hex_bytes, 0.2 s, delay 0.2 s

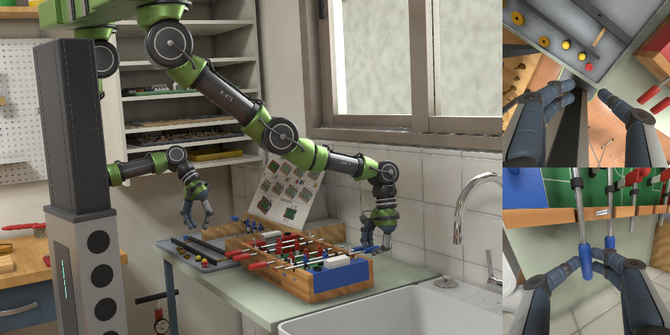R 332 494 1655, -28 88 38, -40 -47 79, 12, tips 0 -15 144, 12 14 146, -12 14 145. L -208 433 1856, 0 100 0, 85 0 -52, 33, tips 0 26 146, 12 -25 147, -12 -25 146. Base. Camera 589, -1 13 99, 100 7 0

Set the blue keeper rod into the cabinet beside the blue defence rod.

7F77F280B800800800FF3800800800800800800800800800800800800800800800BC8800800800800800800800800800800800800
